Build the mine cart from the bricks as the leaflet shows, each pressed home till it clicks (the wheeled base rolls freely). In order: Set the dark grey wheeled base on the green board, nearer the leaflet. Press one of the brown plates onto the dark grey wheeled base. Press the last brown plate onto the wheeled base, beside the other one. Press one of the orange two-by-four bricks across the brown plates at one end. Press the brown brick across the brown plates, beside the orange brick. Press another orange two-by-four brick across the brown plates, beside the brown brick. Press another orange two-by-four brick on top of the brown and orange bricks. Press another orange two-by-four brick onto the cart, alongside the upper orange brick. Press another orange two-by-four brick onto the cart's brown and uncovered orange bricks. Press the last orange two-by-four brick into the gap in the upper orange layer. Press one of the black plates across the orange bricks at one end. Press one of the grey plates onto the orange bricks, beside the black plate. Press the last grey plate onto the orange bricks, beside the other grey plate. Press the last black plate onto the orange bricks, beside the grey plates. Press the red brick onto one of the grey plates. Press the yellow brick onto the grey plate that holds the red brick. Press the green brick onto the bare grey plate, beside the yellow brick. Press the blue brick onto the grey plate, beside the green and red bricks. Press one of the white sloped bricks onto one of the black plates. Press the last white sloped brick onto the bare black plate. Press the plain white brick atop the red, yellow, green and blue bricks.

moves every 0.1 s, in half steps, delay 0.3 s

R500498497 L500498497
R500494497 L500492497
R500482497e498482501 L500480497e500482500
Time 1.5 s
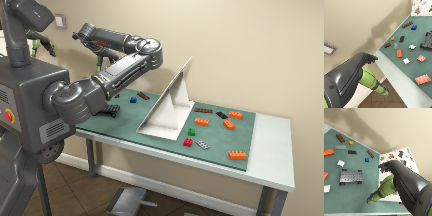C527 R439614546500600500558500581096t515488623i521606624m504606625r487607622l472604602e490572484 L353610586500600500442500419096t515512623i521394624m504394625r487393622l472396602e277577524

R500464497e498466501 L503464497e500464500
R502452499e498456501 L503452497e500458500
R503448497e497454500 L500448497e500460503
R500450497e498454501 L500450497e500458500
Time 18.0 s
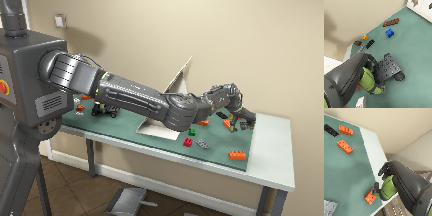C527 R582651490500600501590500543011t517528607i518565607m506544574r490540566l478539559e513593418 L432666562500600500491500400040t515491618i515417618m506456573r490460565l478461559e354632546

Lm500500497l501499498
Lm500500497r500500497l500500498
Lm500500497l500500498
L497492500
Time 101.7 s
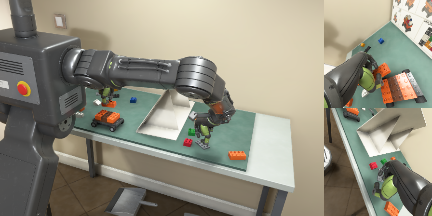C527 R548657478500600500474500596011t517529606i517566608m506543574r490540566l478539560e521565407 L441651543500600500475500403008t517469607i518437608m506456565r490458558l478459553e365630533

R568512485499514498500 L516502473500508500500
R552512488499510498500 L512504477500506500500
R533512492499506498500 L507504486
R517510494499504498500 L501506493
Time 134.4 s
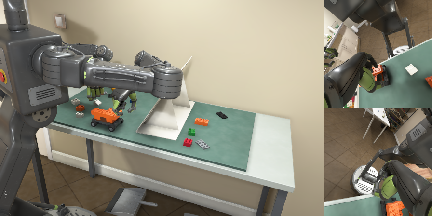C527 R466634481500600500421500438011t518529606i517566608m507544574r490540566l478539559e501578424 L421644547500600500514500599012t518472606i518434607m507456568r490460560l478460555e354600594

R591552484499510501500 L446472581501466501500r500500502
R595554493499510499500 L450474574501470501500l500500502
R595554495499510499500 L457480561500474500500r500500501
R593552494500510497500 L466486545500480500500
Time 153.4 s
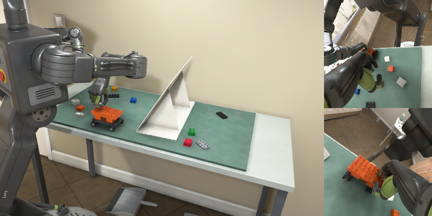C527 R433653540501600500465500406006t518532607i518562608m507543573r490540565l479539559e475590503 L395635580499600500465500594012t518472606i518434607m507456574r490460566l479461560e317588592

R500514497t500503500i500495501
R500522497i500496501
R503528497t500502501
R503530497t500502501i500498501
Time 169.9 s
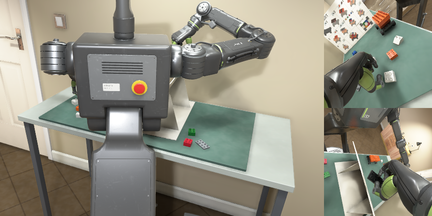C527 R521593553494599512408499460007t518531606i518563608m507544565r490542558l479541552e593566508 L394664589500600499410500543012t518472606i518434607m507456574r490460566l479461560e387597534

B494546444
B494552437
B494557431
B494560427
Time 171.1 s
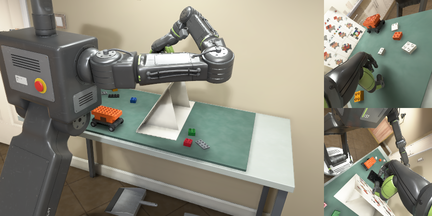C527 R496592514502599513401500517007t518531606i518563608m507544565r490542558l479541552e530566434 L411664613500600500448500585012t518472606i518434607m507456574r490460566l479461560e376597573

B495533460
B496524470
B498515481
B499507492
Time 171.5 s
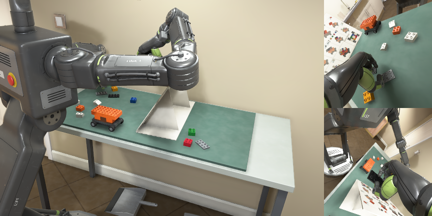C527 R487593507504599513405500532007t518531606i518563608m507544565r490542558l479541552e511566424 L418664618500600499462500592012t518472606i518434607m507456574r490460566l479461560e376597582

hold
hold
hold
hold
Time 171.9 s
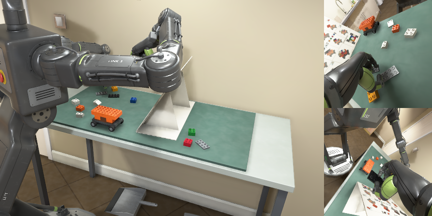C527 R483593504505599513407500538007t518531606i518563608m507544565r490542558l479541552e502566420 L421664620500600499468500595012t518472606i518434607m507456574r490460566l479461560e377597586

hold
hold
hold
hold
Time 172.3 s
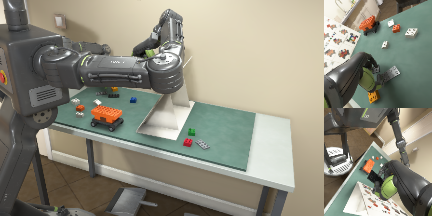C527 R483593504505599513407500538007t518531606i518563608m507544565r490542558l479541552e502566420 L421664620500600500468500595012t518472606i518434607m507456574r490460566l479461560e377597586

R489506503 L489498500
R479516510 L479500505
R464530521 L470504508500498500500
R451542528 L470508508
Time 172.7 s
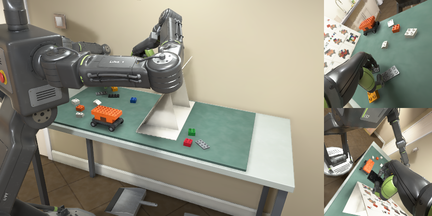C527 R483593504505599513407500538007t518531606i518563608m507544565r490542558l479541552e502566420 L421664620500600500468500595012t518472606i518434607m507456574r490460566l479461560e376597586

R439554535 L477510503
R432562540 L490508499
R429564543i501496498e510512551
R429566543t500503499i501495498e508512558 L498498496
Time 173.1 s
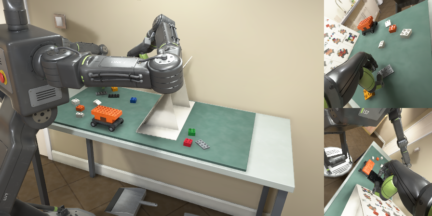C527 R474601509505599512407500538007t518531606i518563608m507544565r490542558l479541552e503568425 L416666622500600500467500594012t518472606i518434607m507456574r490460566l479461560e374598587

R427566544t500504498i501494497m500501499r500501499l500500499e506518564
R426566543t500505498e503524569
R426566543t500507497i501493497m500501498e499526574
R427566544r500500499e495526578
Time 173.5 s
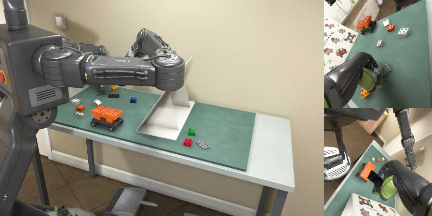C527 R461614518505599512407500538007t518531606i518563608m507544565r490542558l479541552e505570434 L415667622500600500467500594012t518472606i518434607m507456574r490460566l479461560e376598586

R429566543l500501500e489530581
R430566541t500508496i501492496e484534581
R434562540e478534578 L497496494
R440556537e478532567
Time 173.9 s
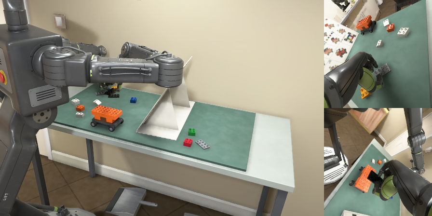C527 R443631529505599512407500538008t518531607i518562608m507545563r490543556l478541551e504577456 L415667622500600500467500594012t518472606i518434607m507456574r490460566l479461560e376598586

R451548528e479532551
R465540519e482528536
R479528510e488520522
R490518504t501506498i501494498e493514510
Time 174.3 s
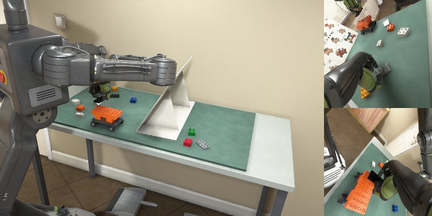C527 R429645538505599512407500538008t518531607i518562608m507545563r490543556l478542551e499584471 L415667623500600500467500594012t518472606i518434607m507456574r490460566l479461560e376598586

R497508500t501503499i501496499e499506501
Rm500499501r500500501l501499501 Le492504500
Rt500504498i501496498m500499502
hold
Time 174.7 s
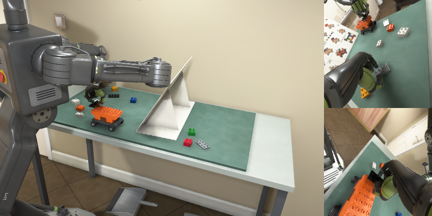C527 R425651541505599512408500538008t518531607i518562608m507545563r490543556l478542551e497587474 L415667623500600500467500594012t518472606i518434607m507456574r490460566l479461560e376597586

hold
hold
hold
R501498496
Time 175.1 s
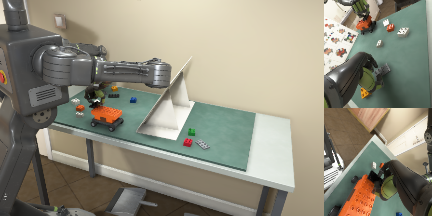C527 R425651541505599512408500538007t518531607i518562608m507544564r490543557l479541552e497587474 L415667622500600500467500594012t518472606i518434607m507456574r490460566l479461560e374598587

hold
hold
hold
hold
hold
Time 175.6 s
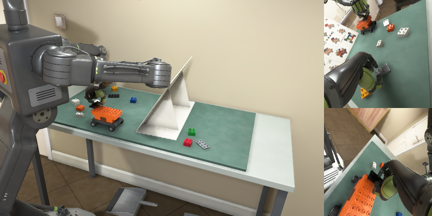C527 R425651540505599512408500538007t518531607i518562608m507544565r490543557l479541552e497587474 L415667622500600500467500594012t518472606i518434607m507456574r490460566l479461560e375598586

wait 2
R504500493501498501500 L500506492500498500500
R508502488504496501500 L501516487501496499500
R511504486 L502520486501496499500
R508504488501496501500 L498518490
R507504493 L498514490e531498488
R503504497 L498506493e527496489
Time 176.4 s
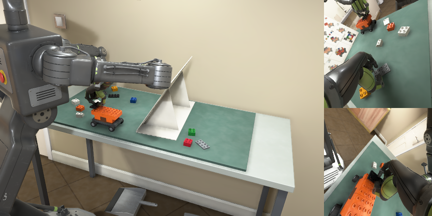C527 R427651540504599514407499537007t518531607i518562608m507544565r490543557l479541552e498588472 L416669622500600500466500594012t518472606i518434607m507456574r490460566l479461560e374600586

R500506497 L498500496e517498494
R497506497
Rr500500501 Li499500501
Rt501505498i501495498r499500500
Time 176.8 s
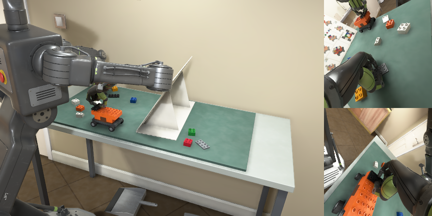C527 R428653538503599514406498535007t518531607i518562608m507544565r490543557l479541552e498589470 L416673621500600500465500594012t518472606i518434607m507456574r490460566l479461560e377600585

Rt501506498i501494497m500500499
Ri501493497r500500498l500501499
Rt501507497
Rt501508497i501492497m500501499r500501499
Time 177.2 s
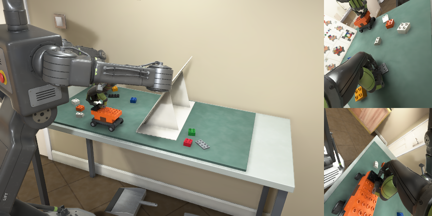C527 R428653538503599514406498535007t518531607i518562608m507544565r490543558l479541552e498589470 L416673621500600500465500594012t518472606i517435608m507456574r490460566l479461560e378600584

Li500499500
hold
L500498494
L501498493
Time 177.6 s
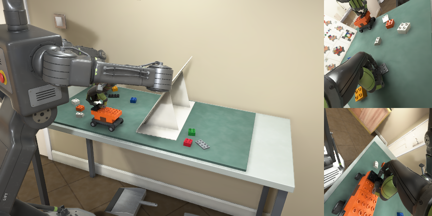C527 R428653538503599514406498535008t518531607i518562608m507545563r490543556l478542551e498589470 L416673621500600500465500594011t518472606i517435608m507456574r490460566l479461560e378600584

hold
hold
hold
R501510496 Lt500495500i500504501
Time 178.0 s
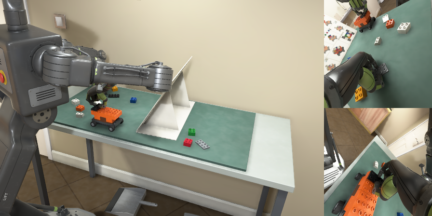C527 R428653538503599514406498535008t518531607i518562608m507545563r490543556l478542551e498589470 L416673621500600500465500594012t518472606i518435607m507456574r490460566l479461560e378600584

R503518494499500499500
R503526491 Lt500496500i500502500
R503532491497500497500 Lt500498499i500501499l500500499
R503534491496500499500 Lt501496497i501504497m500500497r500500497l500500498
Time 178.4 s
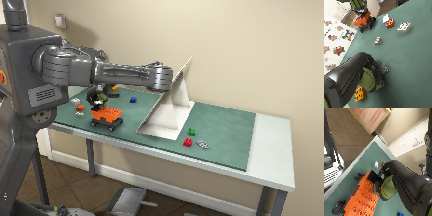C527 R428653538503599515406498535008t518531606i518562607m507545563r490543556l478542551e498589470 L416673621500600500465500594009t518470607i518436608m507456574r490460566l479461560e378600584

R503536489 Lt501494497i501506497l501500497
R504536487 Lm500500497
R504534487 Lt500492497i501507497m500500497r500500497l501499497
R503522491 Lm500500497
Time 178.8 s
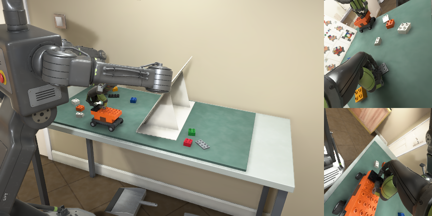C527 R428655539503599514406498535008t518531605i518564606m507545563r490543556l478542551e498590470 L416673620500600500465500594008t518469606i518437607m507456572r490460564l479461558e378600584

R501510493499500499500e499496504 Li501508497m500500497r500500497l500500498
R498504496501500499500e500494503 Lm500500497r499500497l500500498
R498498496
Lm500500497r500499497l500499498
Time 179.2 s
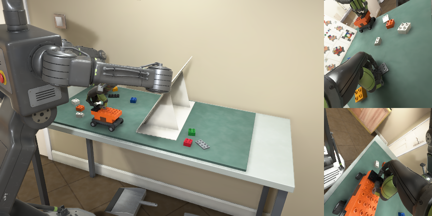C527 R428654538503599513406498535008t518531605i518563606m507545563r490543556l478542551e498590470 L416673620500600500465500594007t518469606i518437607m507456568r491460561l479460555e378600584

R500500497
hold
Lm500499498r499499499l500499499
Rt500507497i501494497 L497496494e492502503
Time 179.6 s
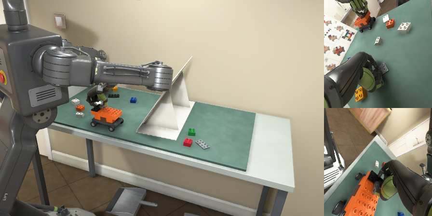C527 R428654538504599514406498535008t518531607i518562608m507545563r490543556l478542551e498589470 L416673621500600500465500594007t518469606i518437608m507456565r490459557l479460552e378600584

Rt500502499i500498499 L497490494e473504511
R500496497t500499500i500501500 L497480494r500499499l500499499e454504517
R501488496t500497500i500503500 L501468487501498501500
R505478491500504500500t500497500 L506460476
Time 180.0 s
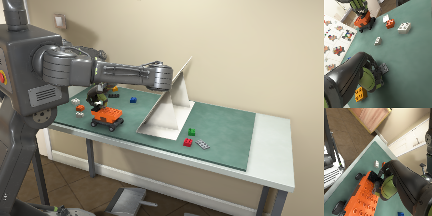C527 R428654538504599514406498535008t518531607i518562608m507545563r490543556l478542551e498589470 L416673621500600500465500594008t518469607i518437608m507455563r490458557l478459552e378600584

R522476477500512500500t500498500m500499503r500499502l500499501 L513456460500496500500
R543480458499520501500m500499506r500497504l501498505 L521458443499496499500
R559490443499528501500r500499503l500499503 L527462431500494497500
R569500436497534503500i500501500m500500506r500497504l501499505 L532466426501494499500
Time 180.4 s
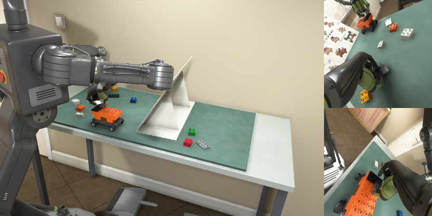C527 R430651536504599514408499539012t517528607i518565608m507545564r490543557l478542551e500586467 L417665616499600500463499593008t518469607i518437608m507455563r490458556l478458551e361601590

R573504432497536503500m500499505r500498504l500499504 L532470423500494500500
R573504432497536503500m500499505 L529470423497494500500
R573506432496536502500r500500502l500499502e495484390 L528470424499494499500e492498503
R572506433496536502500r500500502e488482394 L529470426500492500500
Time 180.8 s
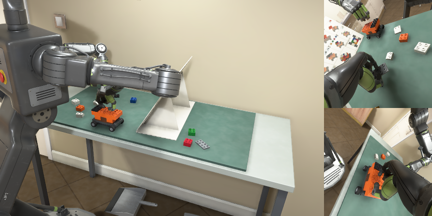C527 R443650525505599511418498557012t518528607i518565608m507544570r490540561l478540556e504585451 L423659603500600501459499591008t518469607i518437608m507455563r490458556l478458551e353602590

R573504435499536501500l501500501e478484393 L529470426500492500500
R575504433497536500500r500501502e471484400 L529470426499494499500
R573504432497536500500e465480409 L529470426499494499500
R572506436497536500500 L529472426500494500500
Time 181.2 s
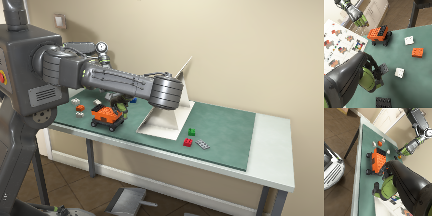C527 R460651510506600508437498578012t518528607i518566608m507543574r490539564l478539559e503582425 L430653586499600501454499589008t518469607i518437608m507455563r490458556l478458551e350602591

R572506442497536500500t500501500 L527474426
R571506449497536500500 L524476426499502499500
R567506464499536501500 L520482430499514499500
R565508481500536500500 L513490437499522499500
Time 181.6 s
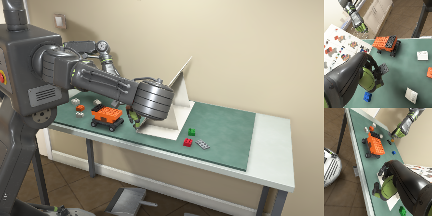C527 R477653495507600504461499592012t518528607i518566608m507543574r490540566l479539559e495578404 L436647570499600501451499587008t518469607i518437608m507455563r490458556l478458551e352602590

R562508496501536501500 L504498449499526499500
R558508506501536501500 L499502460500528500500
R557508510501536501500 L496502463500530500500
R557510510501536501500 L496502463500530500500
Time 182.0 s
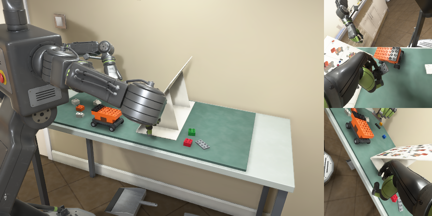C527 R492655489506600502488498599011t518529607i518566608m507543574r490540566l479539559e490576395 L440644555500600500461500592008t518469607i518437608m507455563r490458556l478458551e360603589

R558510509501536501500 L496502463500530500500
R558508509501536501500 L498502465499528499500
R558508509500536500500 L498502465499528499500e532498489
R558508509500536500500 L496502463500530500500e535496489
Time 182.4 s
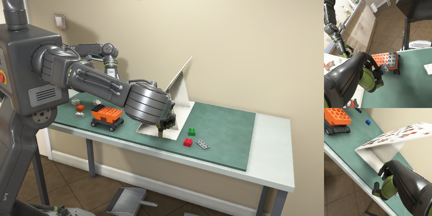C527 R505657491505600502516497599011t518529607i518566608m507543574r490540566l479539559e491577397 L440645547500600500483500599008t518469607i518437608m507455563r490458556l478458551e366604587

R560508510501538501500 L496502463500528500500
R558508509500538503500 L496502463500528500500
R558508509499536501500 L498502465500528500500
R558508509500536500500 L498502468500526500500
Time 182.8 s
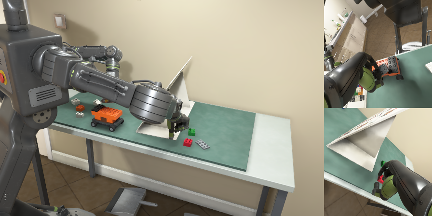C527 R521660493503600501546497589011t518529607i518566608m507543574r490540566l479539559e494580402 L440646538500600500508500600008t518469607i518437608m507455563r490458556l478458551e375605584

R557508510500536500500e515510534 L496502472500522500500
R557508510500536500500e515510536 L498502476500518500500
R553508509500534500500e515510539 L497504480500516500500
R547508506500530500500 L497506486500512500500
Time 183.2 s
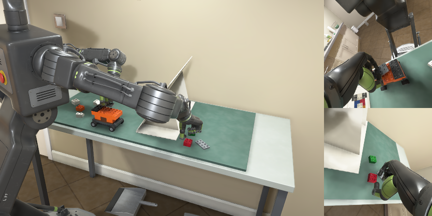C527 R533662495502600501566498575011t518529607i518566608m507543574r490540566l479539559e497582407 L440647531500600500525500597008t518469607i518437608m507455563r490458556l478458551e380605581

R541506506500526500500 L497508489500508500500
R531508505500520500500 L497508494500504500500
R518508504500512500500 L497504497
R507508501500506500500
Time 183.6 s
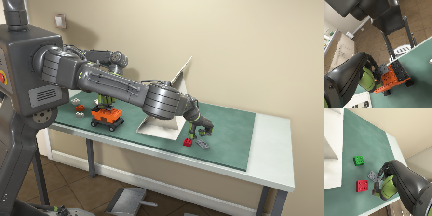C527 R544665497501600500583499556011t518529607i518566608m507543574r490540566l479539559e500584415 L440648527500600500536500593008t518469607i518437608m507455563r490458556l478458551e384606578

R500504500
hold
hold
hold
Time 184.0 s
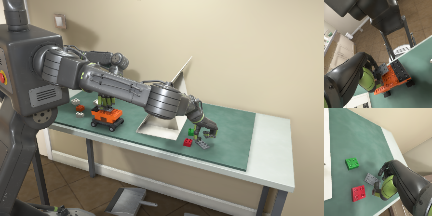C527 R548667497500600500587500549011t518529607i518566608m507543574r490540566l479539559e501586419 L440649527500600500537500593008t518469607i518437608m507455563r490458556l478458551e385606578

hold
R496498502 L497498503
hold
R496496502
L496498502
hold
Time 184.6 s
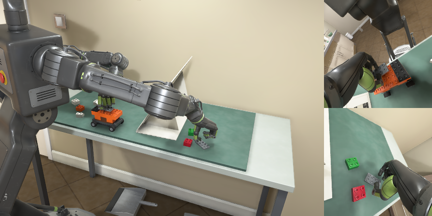C527 R548667498500600500587500549011t518529607i518566608m507543574r490540566l479539559e501586420 L440649527500600500537500593008t518469607i518437608m507455563r490458556l478458551e385606578

hold
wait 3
R496508499 L494502500499504499500
R496518496 L492506503499506499500
R497520497 L490512504500506500500
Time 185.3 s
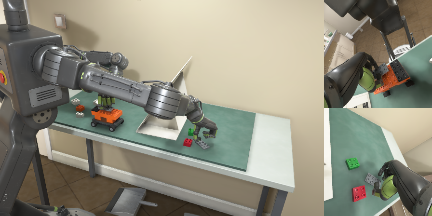C527 R548667498500600500587500549011t518529607i518566608m507543574r490540566l479539559e501586420 L440649527500600500537500593008t518469607i518437608m507455563r490458556l478458551e385606578

R497518500 L492514503500506500500
R496514502 L493510502
R497508500 L496506502
L496506502
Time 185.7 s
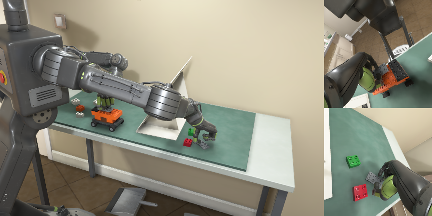C527 R548671497500600500587500549011t518529607i518566608m507543574r490540566l479539559e501588420 L439651528500600500540500592008t518469607i518437608m507455563r490458556l478458551e384607578

L494506500
hold
Ri499500500 L497502500
hold
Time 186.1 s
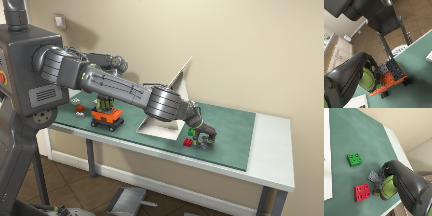C527 R548673497500600500587500549011t518529607i518566608m507543574r490540566l479539559e501589421 L438653528500600500541500591008t518469607i518437608m507455563r490458556l478458551e383608577

hold
hold
Rt500505500i500495501 L497508500
R497498500 L497516500
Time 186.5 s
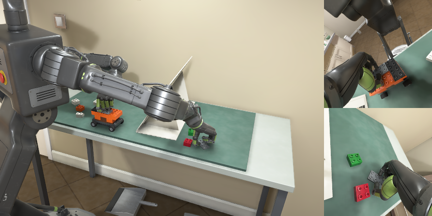C527 R548673497500600500587500549011t518529607i517566607m507543574r490540566l479539559e501589421 L438653528500600500541500591008t518469607i518437608m507455563r490458556l478458551e383608577

Rt500502500i500499500 L494522500501500501500
Rt500502498i500498498m500500499r500500499 L493530502
Rt501505497i501496497m500500497r500500497l500500498 L494532500
Rt501507496i501493496 L494532500
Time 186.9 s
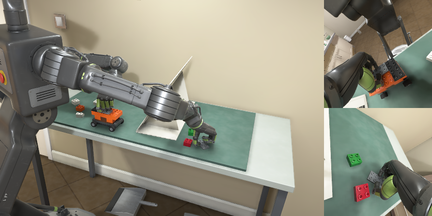C527 R548673497500600500587500549007t517531607i518563609m507543574r490540566l479539559e501589421 L438654528500600499541500591008t518469606i518437607m507455563r490458556l478458551e384608577

Rt501505498i501495498m500500497r500500497l501500497
Rt500504499i501496499m500500497r500500497
Rt500503499i500497499m500500497l501501498 L494520500
Rm500500497r500500497l500500498 L494508500
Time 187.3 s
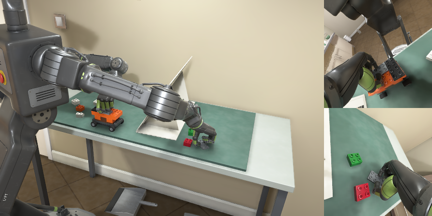C527 R548673497500600500587500549007t518531606i518563607m507543571r490540563l479539558e501589421 L439655528500600500541500591008t518469605i518436606m507455563r490458556l478458551e384609577

Rm500500497l500500498 L496502499
Rt500504498i500496499m500500497r500501498l500500498 L499498499
Rt500505498i501495498m500500497r500501498l500501498 L499498499500500497500
Rt500506497m500501498r500501498l500501498 L497498500
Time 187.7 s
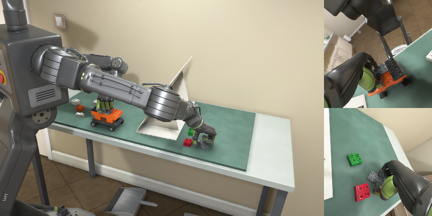C527 R548673497500600500587500549007t518531607i518563607m507543568r490540560l479540555e501589421 L438655528499600500541500591008t518469606i518437607m507455563r490458556l478458551e384609577

Rt500505498m500501498r500501498
Rt500503498i500497499l500501499 Li501507497r500499500
Rr499502499 Lt500495498i501504498
Rm500500501r499501500 Lt500497499i500503499
